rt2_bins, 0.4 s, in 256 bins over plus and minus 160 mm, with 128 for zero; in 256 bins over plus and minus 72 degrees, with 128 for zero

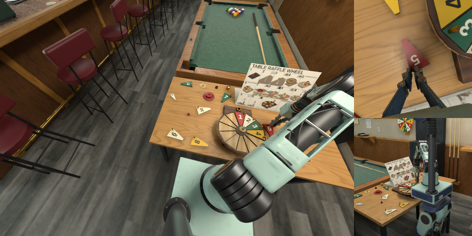R 516 -404 35, -1 0 -100, 10 100 0, 9. Base. Camera -14 151 750, 50 12 -86, 24 -97 0

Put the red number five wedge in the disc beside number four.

0 107 142 179 127 128 88 255 128 128 128
